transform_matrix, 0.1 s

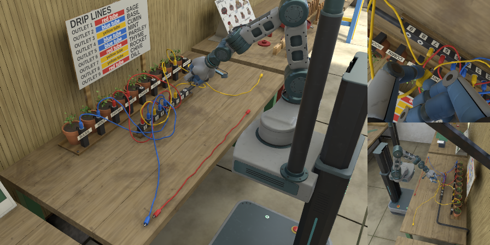R 515 -106 173, 68 -7 -73, 23 97 11, 4, tips 0 -23 159, -17 0 123, 0 0 147, 23 0 94. Base. Camera -217 1057 916, 45 -68 -58, -84 -54 -1
matrix: -0.700 0.225 0.678 0.515 0.241 0.968 -0.073 -0.106 -0.673 0.112 -0.731 0.173; gripper: 0.004; thumb: 0.000 -0.023 0.159; index: -0.017 0.000 0.123; middle: 0.000 0.000 0.147; ring: 0.023 0.000 0.094
base: 0.000 0.000 0.000

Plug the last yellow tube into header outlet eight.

matrix: -0.601 0.050 0.797 0.545 0.050 0.998 -0.025 -0.130 -0.797 0.025 -0.603 0.168; gripper: 0.000; thumb: 0.000 -0.007 0.151; index: -0.024 0.000 0.113; middle: 0.000 -0.011 0.139; ring: 0.024 0.000 0.098
